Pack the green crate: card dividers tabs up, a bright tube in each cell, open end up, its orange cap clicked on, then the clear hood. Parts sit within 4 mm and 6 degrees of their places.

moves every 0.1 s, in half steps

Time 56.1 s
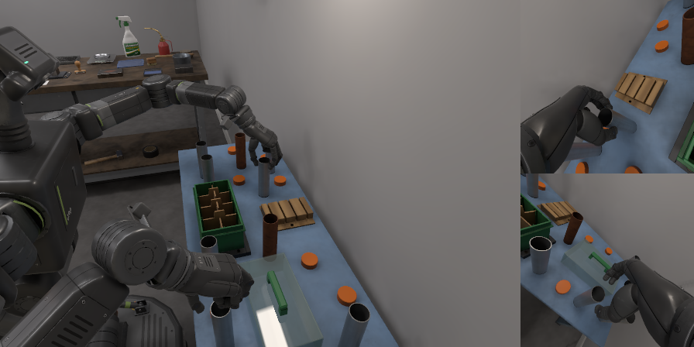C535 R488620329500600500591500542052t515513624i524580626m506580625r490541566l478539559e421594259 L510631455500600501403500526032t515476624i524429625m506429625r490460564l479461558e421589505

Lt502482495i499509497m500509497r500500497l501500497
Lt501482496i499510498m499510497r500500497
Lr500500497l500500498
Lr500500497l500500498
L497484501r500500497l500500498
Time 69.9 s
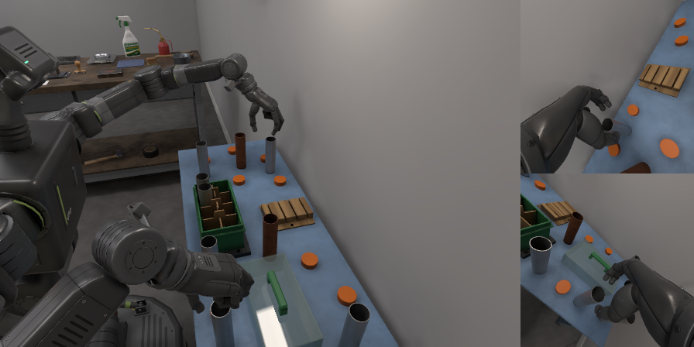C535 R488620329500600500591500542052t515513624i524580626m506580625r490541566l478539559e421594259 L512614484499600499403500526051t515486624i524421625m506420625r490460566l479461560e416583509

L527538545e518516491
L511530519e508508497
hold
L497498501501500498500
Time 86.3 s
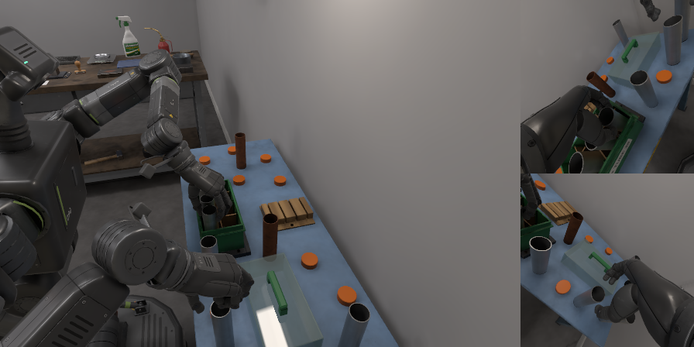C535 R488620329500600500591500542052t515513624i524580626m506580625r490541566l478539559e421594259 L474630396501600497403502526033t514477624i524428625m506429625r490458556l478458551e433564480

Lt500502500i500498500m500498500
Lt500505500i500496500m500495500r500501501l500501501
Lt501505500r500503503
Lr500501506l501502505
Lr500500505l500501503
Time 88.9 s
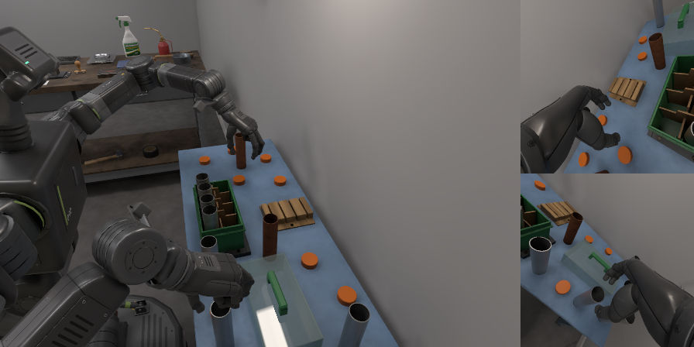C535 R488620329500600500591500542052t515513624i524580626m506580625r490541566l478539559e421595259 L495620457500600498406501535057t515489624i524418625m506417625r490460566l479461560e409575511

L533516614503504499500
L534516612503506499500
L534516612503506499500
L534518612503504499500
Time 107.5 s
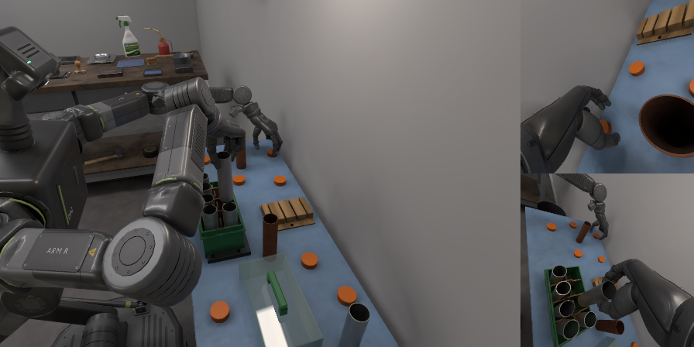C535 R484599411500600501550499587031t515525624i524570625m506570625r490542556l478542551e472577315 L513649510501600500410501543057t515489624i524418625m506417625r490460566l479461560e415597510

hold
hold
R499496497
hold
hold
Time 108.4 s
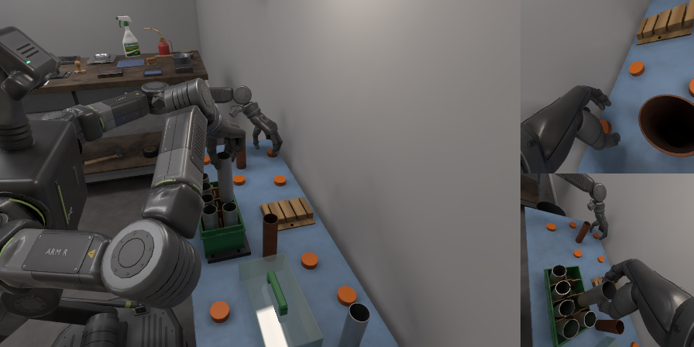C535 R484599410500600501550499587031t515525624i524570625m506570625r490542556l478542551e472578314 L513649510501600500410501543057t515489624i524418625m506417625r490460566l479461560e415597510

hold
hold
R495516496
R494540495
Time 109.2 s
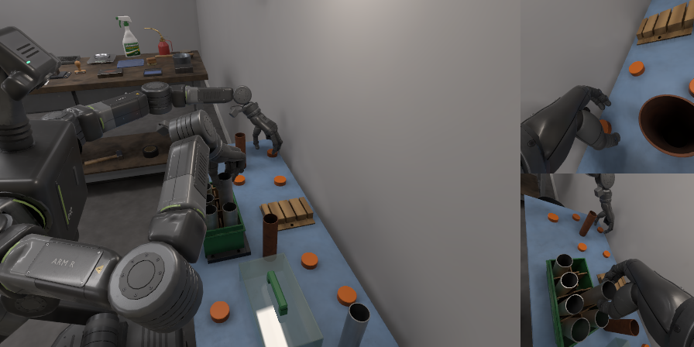C535 R483617410500600501550499587031t515525624i524570625m506570625r490542556l478542551e472586312 L513649510501600500410501543057t515489624i524418625m506417625r490460566l479461560e415597510

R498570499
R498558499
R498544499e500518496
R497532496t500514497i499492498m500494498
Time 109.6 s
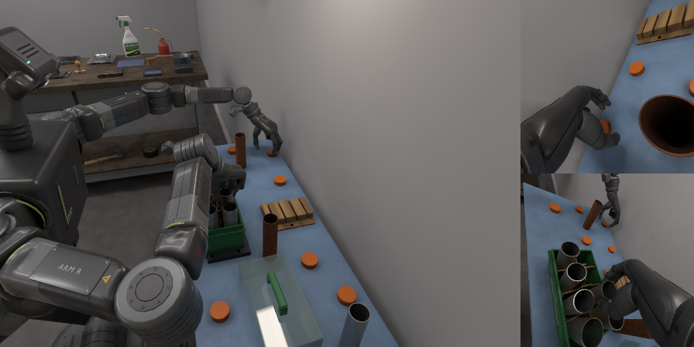C535 R483628410500600501550499587031t515525624i524570625m506570625r490542556l478542551e472592310 L513649510501600500410501543057t515489624i524418625m506417625r490460566l479461560e415597510

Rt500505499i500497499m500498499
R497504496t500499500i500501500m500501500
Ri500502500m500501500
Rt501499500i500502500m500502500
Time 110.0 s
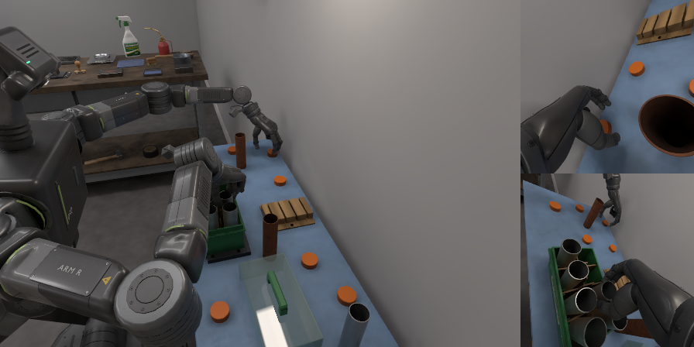C535 R483630410500600501550499587034t515523624i524572625m506572625r490542556l478542551e472593310 L513649510501600500410501543057t515489624i524418625m506417625r490460566l479461560e415597510

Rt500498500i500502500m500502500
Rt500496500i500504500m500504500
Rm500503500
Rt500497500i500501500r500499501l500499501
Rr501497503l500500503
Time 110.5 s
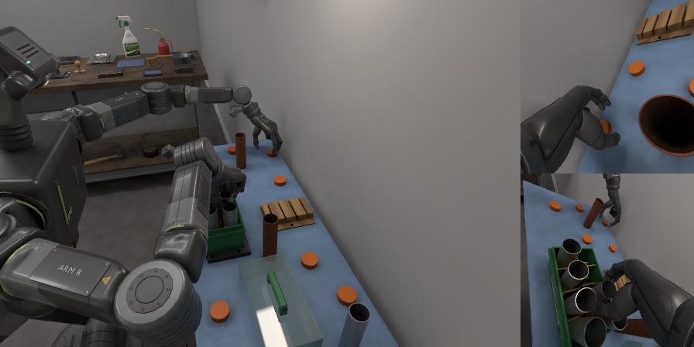C535 R483630410500600501550499587042t515519624i524576625m506576625r490542556l478542551e472593310 L513649510501600500410501543057t515489624i524418625m506417625r490460566l479461560e415597510

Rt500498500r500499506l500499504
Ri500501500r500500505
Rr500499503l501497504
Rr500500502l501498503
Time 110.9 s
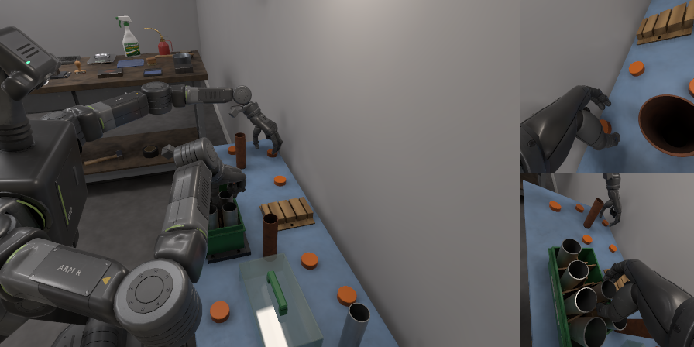C535 R483630410500600501550499587044t514517624i524577625m506576625r490540562l478540556e472593310 L513649510501600500410501543057t515489624i524418625m506417625r490460566l479461560e415597510

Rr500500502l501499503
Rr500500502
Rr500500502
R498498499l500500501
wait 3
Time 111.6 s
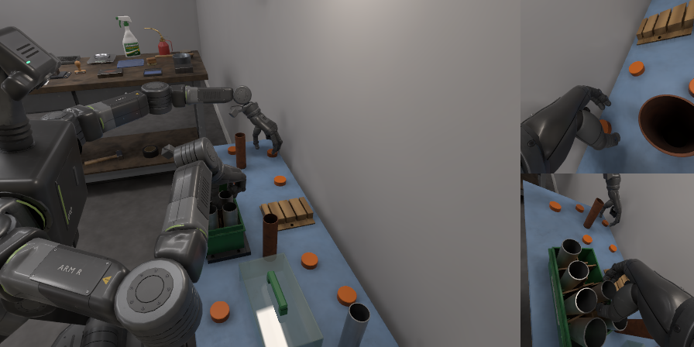C535 R483630410500600501550499587044t514517624i524577625m506576625r490540566l479539560e472593310 L513649510501600500410501543057t515489624i524418625m506417625r490460566l479461560e415597510

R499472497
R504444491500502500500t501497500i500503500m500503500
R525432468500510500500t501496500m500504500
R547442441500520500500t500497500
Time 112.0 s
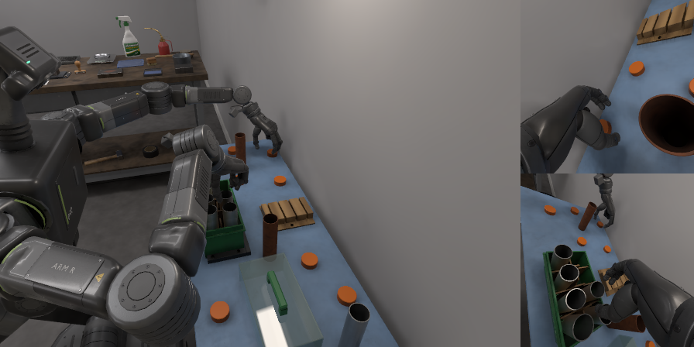C535 R486620406500600500554499584050t515514624i524579625m506579625r490540566l479539560e472589309 L512649510501600500410501543057t515489624i524418625m506417625r490460566l479461560e415597510

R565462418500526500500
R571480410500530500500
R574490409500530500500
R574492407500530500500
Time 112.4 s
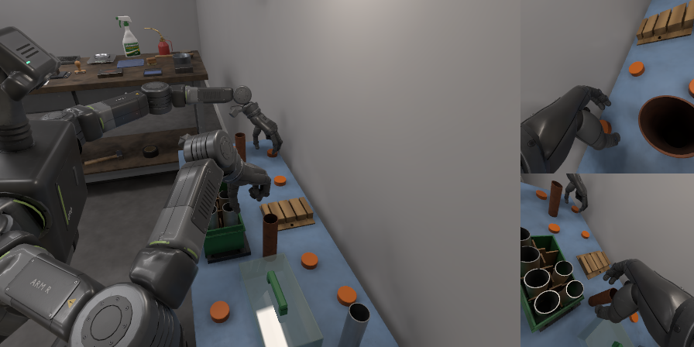C535 R501616389500600501569499572051t515514624i524580625m506580625r490540566l479539560e467588298 L513649510501600500410501543057t515489624i524418625m506417625r490460566l479461560e415597510

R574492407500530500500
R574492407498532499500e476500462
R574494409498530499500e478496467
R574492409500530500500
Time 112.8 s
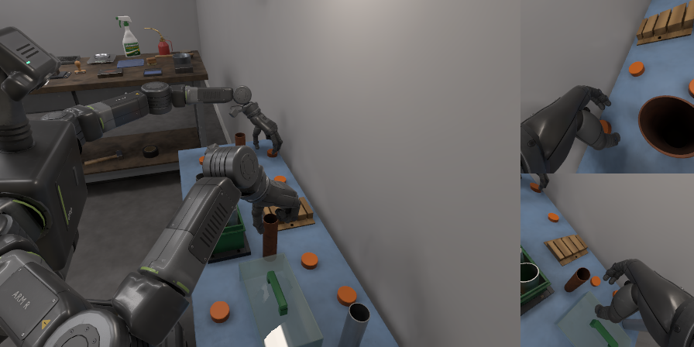C535 R516615370500600500583500556051t515514624i524580625m506580625r490540566l479539560e462589289 L513649510501600500410501543057t515489624i524418625m506417625r490460566l479461560e415597510

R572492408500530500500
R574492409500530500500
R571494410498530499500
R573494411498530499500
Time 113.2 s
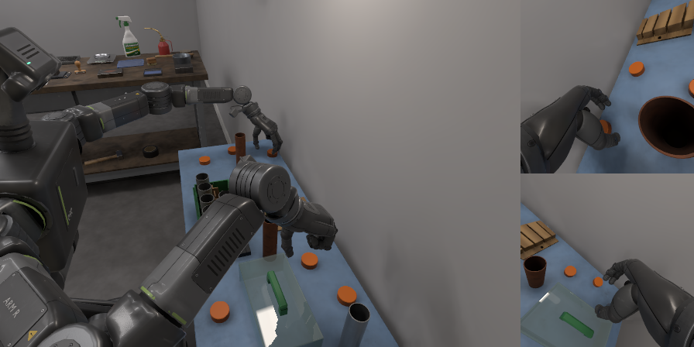C535 R530614352500600500593500537051t515514624i524580625m506580625r490540566l479539560e459589286 L513649510501600500410501543057t515489624i524418625m506417625r490460566l479461560e415597510

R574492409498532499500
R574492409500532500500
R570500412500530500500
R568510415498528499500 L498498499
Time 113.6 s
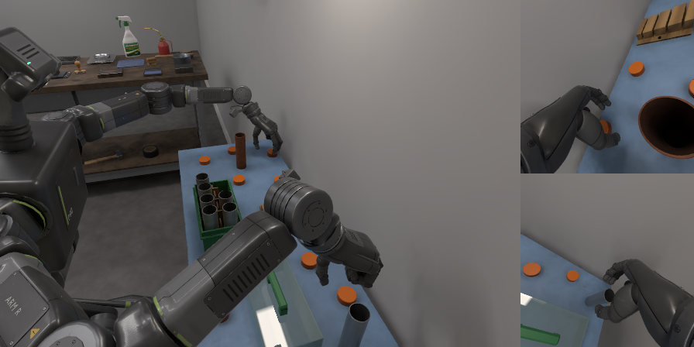C535 R543614336499600501598501519051t515514624i524580625m506580625r490540566l479539560e459589286 L513649510501600500410501543057t515489624i524418625m506417625r490460566l479461560e415597510

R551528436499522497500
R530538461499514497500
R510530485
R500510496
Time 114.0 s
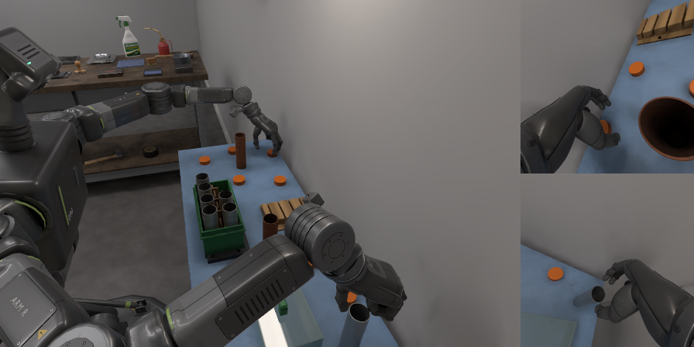C535 R551620327500600500600500509051t515514624i524580625m506580625r490540566l479539560e460591287 L513649510501600500410501543057t515489624i524418625m506417625r490460566l479461560e415597510

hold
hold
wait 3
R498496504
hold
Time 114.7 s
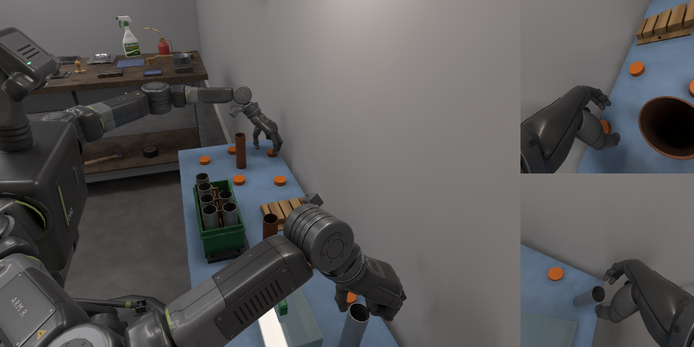C535 R551620327500600500600500509051t515514624i524580625m506580625r490540566l479539560e460591287 L513649510501600500410501543057t515489624i524418625m506417625r490460566l479461560e415597510

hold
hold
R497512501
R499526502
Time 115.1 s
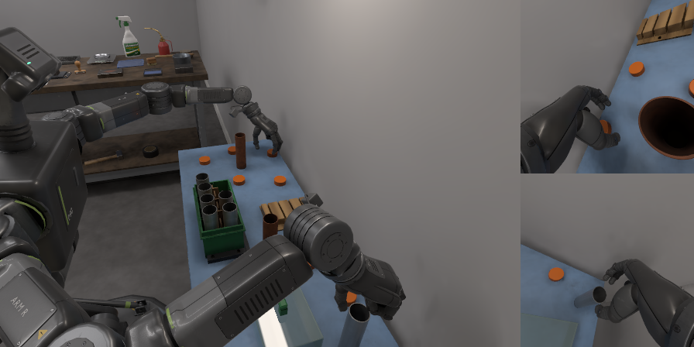C535 R551622328500600500600500509051t515514624i524580625m506580625r490540566l479539560e460591287 L513649510501600500410501543057t515489624i524418625m506417625r490460566l479461560e415597510

R500536500
R500536500t500504500i500497500m500497500
R497534501t500509500i500492500m500492500e497506496
R497528501t500512500i500488500m500488500
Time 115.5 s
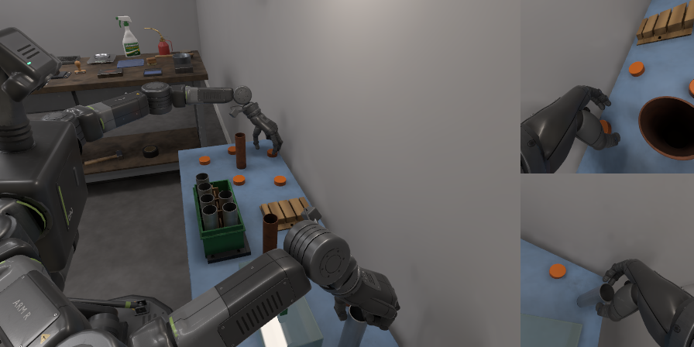C535 R551629328500600500600500509040t515520624i524574625m506574625r490540566l479539560e460594286 L513649510501600500410501543057t515489624i524418625m506417625r490460566l479461560e415597510

R497516501t500502500i500499500m500499500
Rt501506499i499499500m500499499r500500499l500500499
R498500499t501514497i499496499m500496498r500500497l501500497
Rt501518495i499492498m500492497
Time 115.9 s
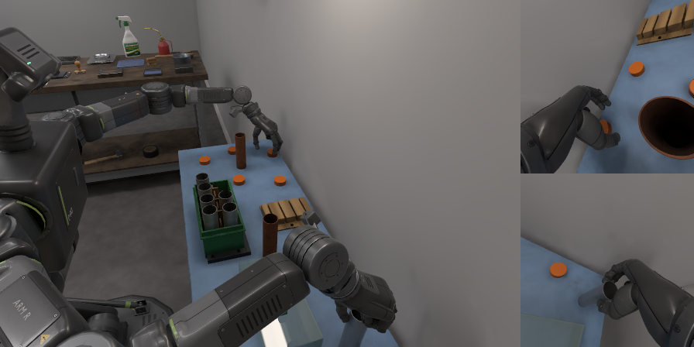C535 R551631328500600500600500509032t515525624i524571625m506573625r490540564l479539558e459594286 L513649510501600500410501543057t515489624i524418625m506417625r490460566l479461560e415597510

Rt501515496r500500497l501501497
Rt501516496i499490498m500489497r500500497
Rl500500498
R497482501r500500497l500500498
R497456501t501517496i499492499m499491498l500500498
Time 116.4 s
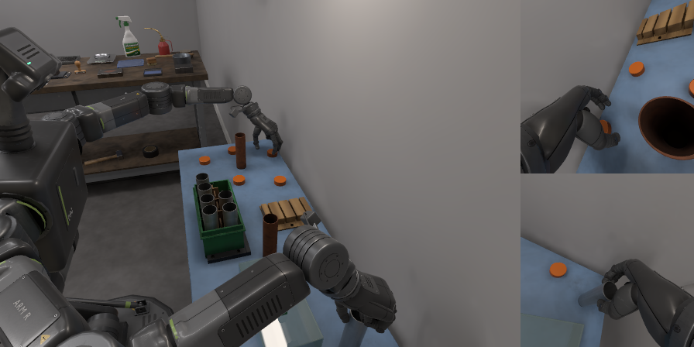C535 R551630327500600500600500509031t515525624i524570625m507571625r490540560l479539554e459594286 L513649510501600500410501543057t515489624i524418625m506417625r490460566l479461560e415597510

R495424506500498500500
R486398515500496500500r500501498l500501498
R474390530500492500500
R462398546500486500500
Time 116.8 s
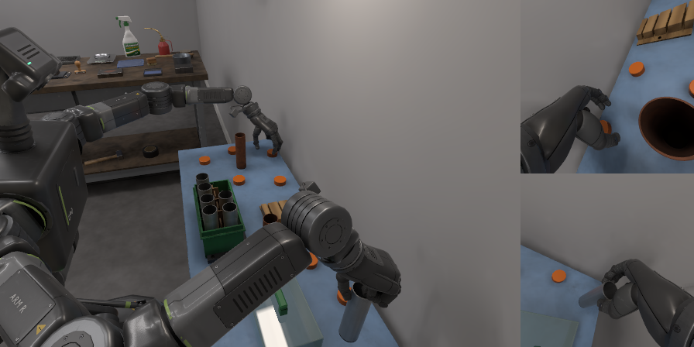C535 R549613330500600500599500511031t515525624i524570625m506572625r490541557l478540552e460588288 L513649510501600500410501543057t515489624i524418625m506417625r490460566l479461560e415597510

R451416563500480500500i499492498m500490497r500501499l500501499
R440434577500476500500
R434450585500474500500
R430462588500472500500t501517495r499501499
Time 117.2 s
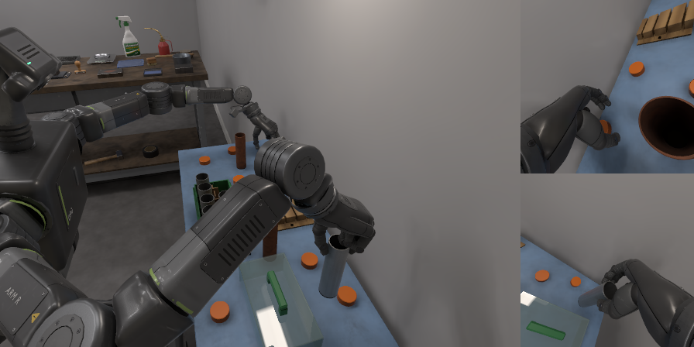C535 R539600345500600500596500526030t515525624i524570625m506571625r490541557l478541551e461583290 L513649510501600500410501543057t515489624i524418625m506417625r490460566l479461560e415597510

R429470590500472500500
R429470590501472498500
R427470589502472501500
R427470589502472501500e513480529
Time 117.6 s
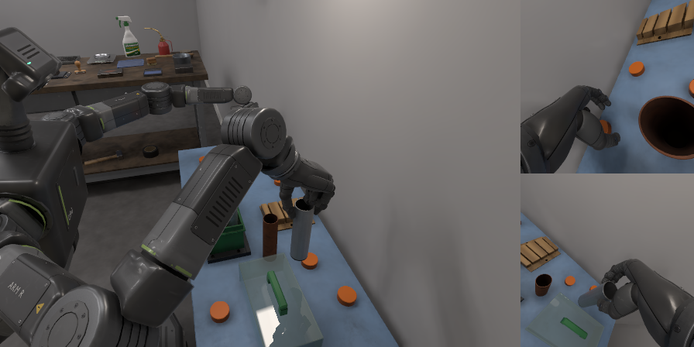C535 R525594363501600500590499544030t515525624i524570625m506571625r490542556l478542551e463581293 L513649510501600500410501543057t515489624i524418625m506417625r490460566l479461560e415597510

R426472591502472501500e515478534
R429472590500472500500e516480539
R429472590500472500500e518480545
R430470588500472500500e516478548
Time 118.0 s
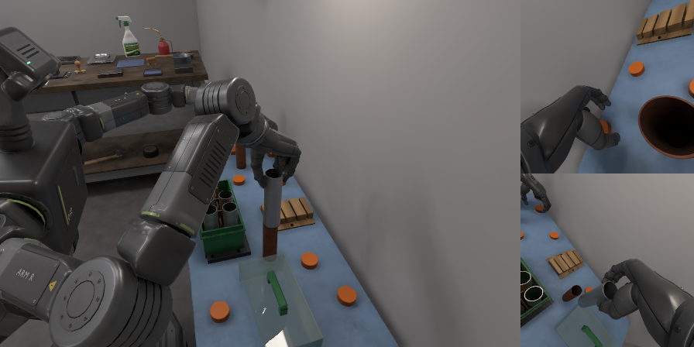C535 R511589381501600500579499561030t515525624i524570625m506571625r490542556l478542551e466576300 L513649510501600500410501543057t515489624i524418625m506417625r490460566l479461560e415597510

R429470590503472499500e518480554
R430470588503472499500e515478556
R427472589500472500500
R430472588500474500500
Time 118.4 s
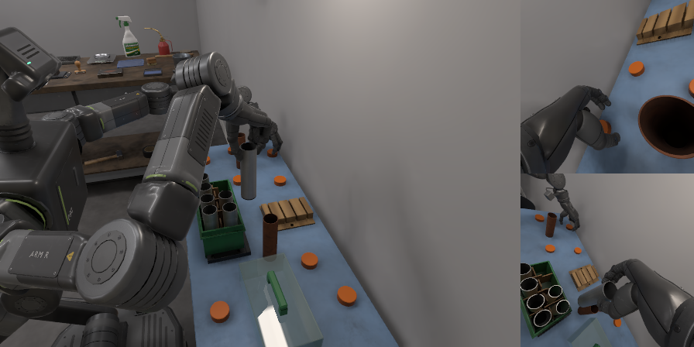C535 R498584399501600501566499575030t515525624i524570625m506571625r490542556l478542551e469571311 L513649510501600500410501543057t515489624i524418625m506417625r490460566l479461560e415597510

R430480588500472500500
R428496587502472501500
R434524579503474499500
R447558563501480498500
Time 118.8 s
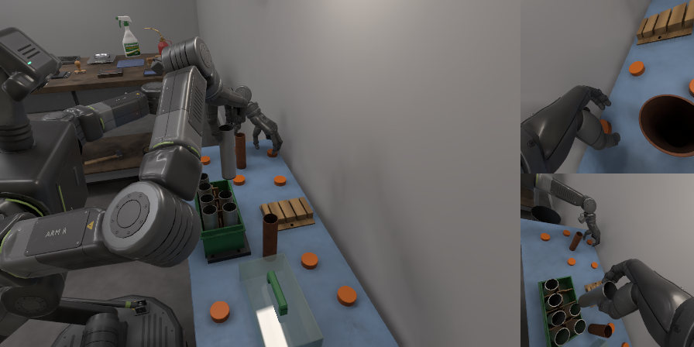C535 R484584417501600501551499586030t515525624i524570625m506571625r490542556l478542551e471569324 L513649510501600500410501543057t515489624i524418625m506417625r490460566l479461560e415597510

R467576540500488500500
R482574518502494501500
R494550504
R497524496
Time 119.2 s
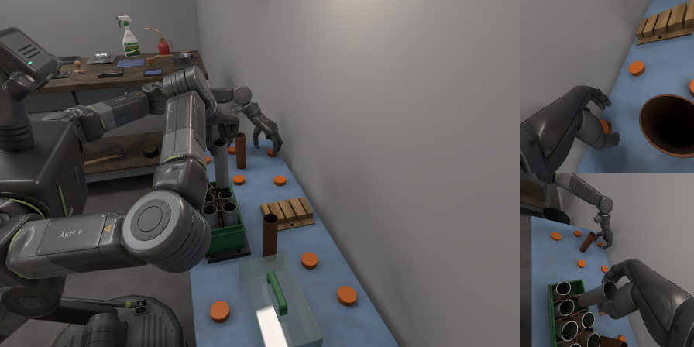C535 R480597423501600501546498589030t515525624i524570625m506571625r490542556l478542551e474576326 L513649510501600500410501543057t515489624i524418625m506417625r490460566l479461560e415597510

hold
hold
hold
hold
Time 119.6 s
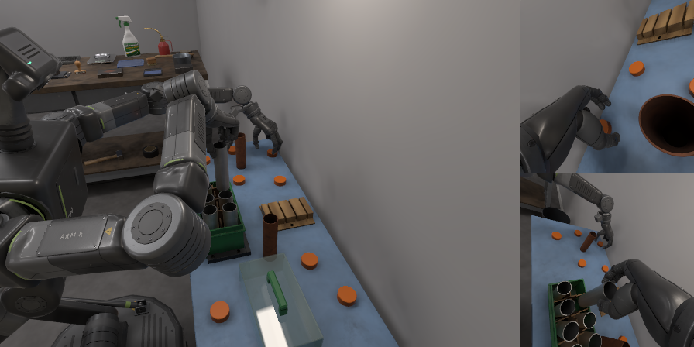C535 R480599423501600502546498589030t515525624i524570625m506571625r490542556l478542551e474577326 L513649510501600500410501543057t515489624i524418625m506417625r490460566l479461560e415597510

hold
R500496496
R499496493
hold
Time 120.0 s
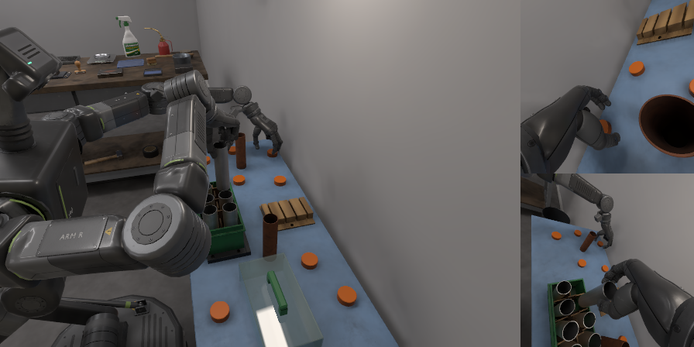C535 R480599423501600502546498589030t515525624i524570625m506571625r490542556l478542551e474577326 L513649510501600500410501543057t515489624i524418625m506417625r490460566l479461560e415597510

hold
R499498497t500517496i498492498m501490497r500501500
hold
R499500497
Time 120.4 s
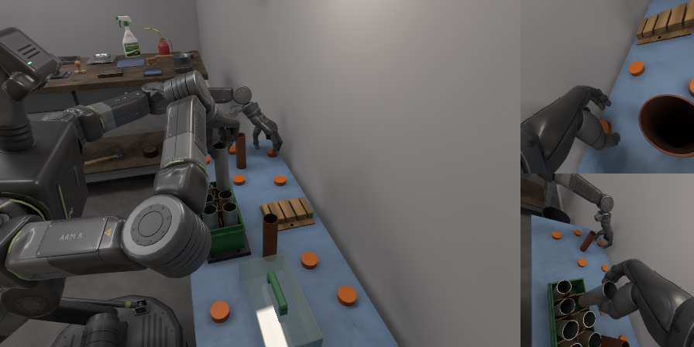C535 R480599423501600502546498589031t515525624i523569625m507571625r490543556l478542551e474577325 L513649510501600500410501543057t515489624i524418625m506417625r490460566l479461560e415597510

R497516496500498500500
R496538498
R496560498
R499572497
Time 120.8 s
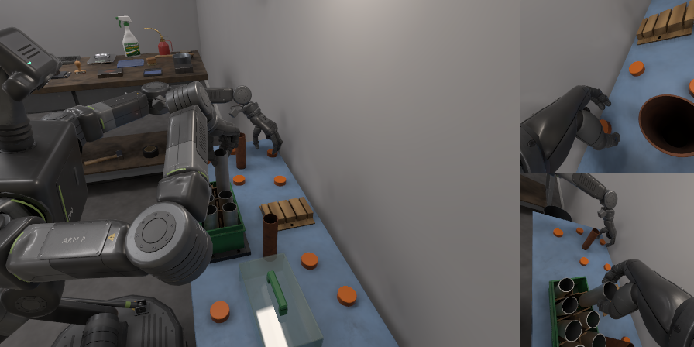C535 R480606423501600501545498589031t515525624i523569625m507571625r490543556l478542551e474581325 L513649510501600500410501543057t515489624i524418625m506417625r490460566l479461560e415597510

R497578496e504538487
R497578496e503540488
R496570498e503534495
R499564497
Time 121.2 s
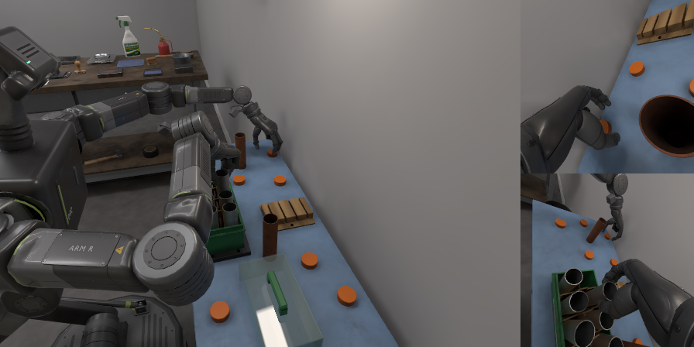C535 R480622423501600501545498589031t515525624i523569625m507571625r490543556l478542551e475588322 L513649510501600500410501543057t515489624i524418625m506417625r490460566l479461560e415597510

R499546497
R499534497t501514496i499494498m500492497
R499516497t500505499i500498499m500497499
Rt500499500i500501500m500501500
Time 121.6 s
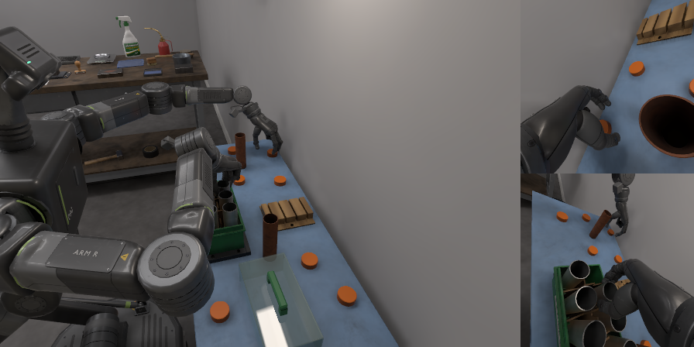C535 R480630423501600502545498589031t514524624i524570625m507571625r490543556l478542551e475592322 L513649510501600500410501543057t515489624i524418625m506417625r490460566l479461560e415597510

Rt500499500m500501500
Rt500499500i500502500m500502500
Rt500498500i500502500m500502500
Rt500494500i500505500m500505500r500500501l500500501
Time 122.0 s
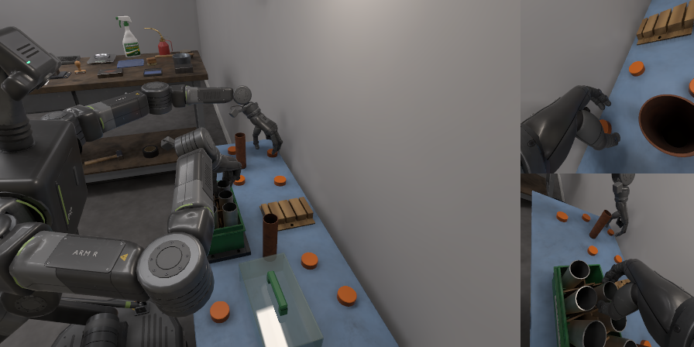C535 R480630423501600502545498589035t514523624i524572625m507574625r490543556l478542551e475593322 L513649510501600500410501543057t515489624i524418625m506417625r490460566l479461560e415597510

Rm500504500r500499502
R496498498i500503500m500501500r500498506l501498505
Rr500499504l500499503
Rl501498504
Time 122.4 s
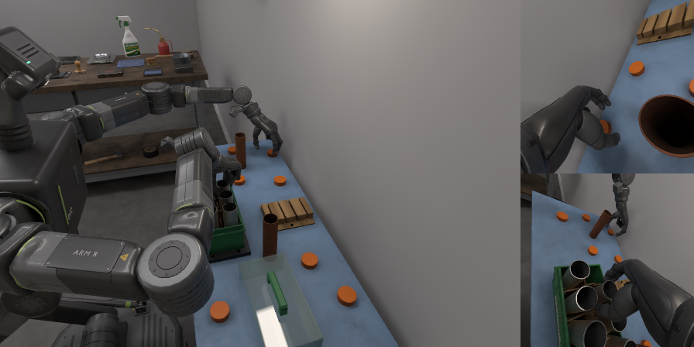C535 R480630423501600501545498589045t514517624i524576625m507577625r490541561l478540555e475593322 L513649510501600500410501543057t515489624i524418625m506417625r490460566l479461560e415597510

R499498497r500500502l501498503
Rl501499503
Rr500500502
Rr500500502
Rr500500502l500500501
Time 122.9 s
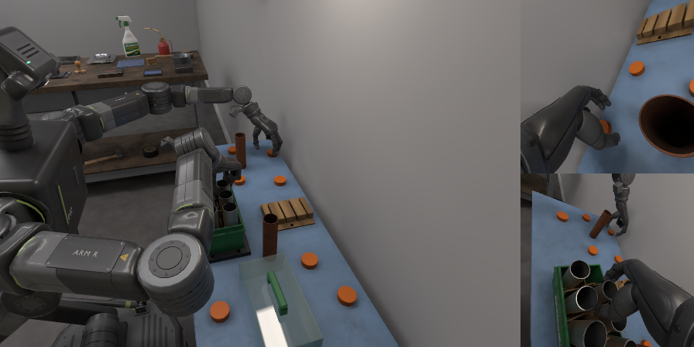C535 R480630423501600501545498589045t514517624i524576625m507577625r490541564l479539559e475593322 L513649510501600500410501543057t515489624i524418625m506417625r490460566l479461560e415597510

R499486497
R500460496r500499501
R502438479500506500500t501497500i500504500m500504500r500499501
R508436444500514500500
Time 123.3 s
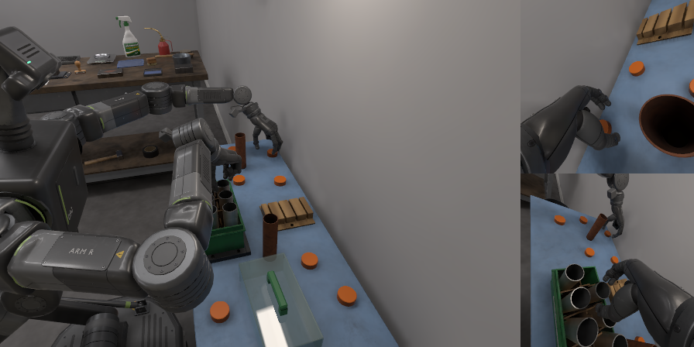C535 R480622420501600501547498588048t515515624i524579625m507579625r490540566l479539559e475589321 L513649510501600500410501543057t515489624i524418625m506417625r490460566l479461560e415597510

R513450410500522500500
R517470388500526500500
R518484382499528502500
R518492382499528502500
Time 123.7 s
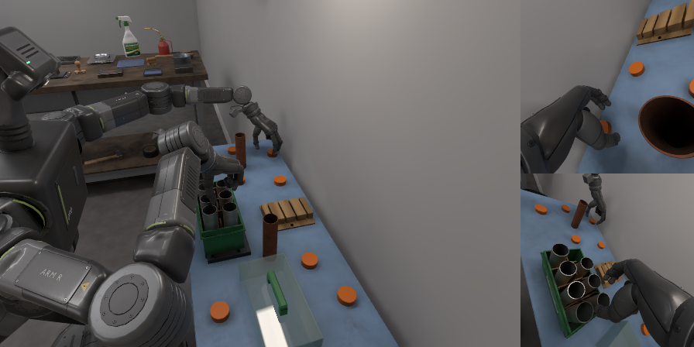C535 R483617402501600501560498580051t515514624i524580625m507580625r490540566l479539559e470587304 L513649510501600500410501543057t515489624i524418625m506417625r490460566l479461560e415597510

R517494384499528502500
R518494382499530502500
R518494382499530502500e439504412
R518492382498528499500e433500418
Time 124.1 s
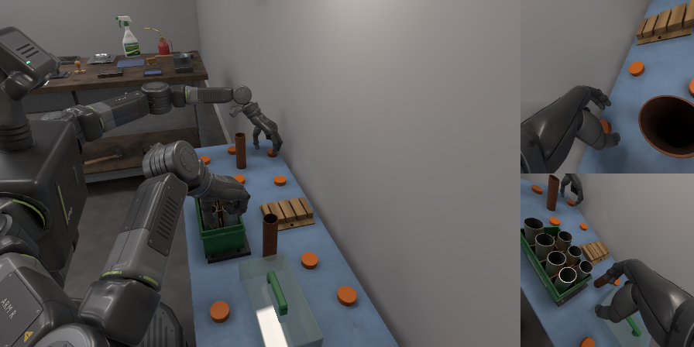C535 R487616375500600501577499564052t515514624i524580625m507580625r490540566l479539559e458588285 L513649510501600500410501543057t515489624i524418625m506417625r490460566l479461560e415597510

R517492384498528499500
R517492384497528501500
R520494383499528502500
R520494383499528502500
